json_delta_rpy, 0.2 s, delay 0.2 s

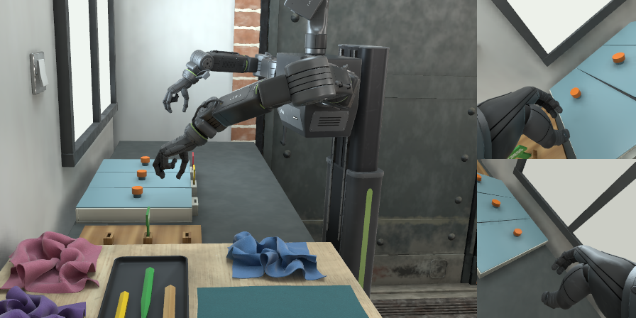R 410 -399 203, 0 1 -100, 99 10 0, 39, tips 13 13 104, 20 65 105, 6 66 105, -9 34 55, -18 33 50. L 514 176 125, 8 -10 -99, -98 18 -10, 28, tips 13 -19 104, 20 -60 105, 5 -60 105, -9 -34 55, -18 -33 50. Base. Camera 695 1467 501, -26 -93 -25, -96 26 3

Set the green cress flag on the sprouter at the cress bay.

{"left": {"position": {"x": 15.9, "y": 34.5, "z": -0.7}, "rotation": {"roll": -0.5, "pitch": 0.2, "yaw": -0.4}}}
